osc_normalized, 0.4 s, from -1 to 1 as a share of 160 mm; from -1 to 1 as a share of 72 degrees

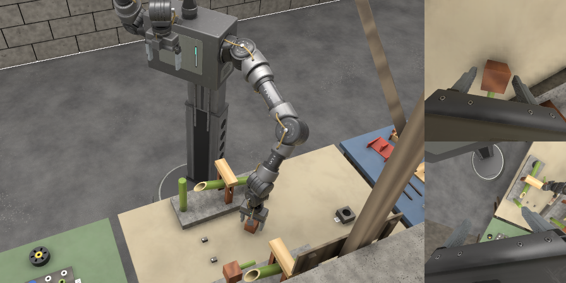R 314 43 654, 0 0 -100, 0 100 0, 110. L 412 509 38, 0 0 -100, -3 -100 0, 78. Base. Camera 1353 770 1551, -62 -31 -72, -47 88 3

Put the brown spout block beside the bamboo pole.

[0.000, 0.000, 0.000, 0.000, 0.000, 0.000, -1.00, -0.003, -0.001, -0.048, -0.004, 0.001, 0.001, 0.31, 0.000, 0.000, 0.000]
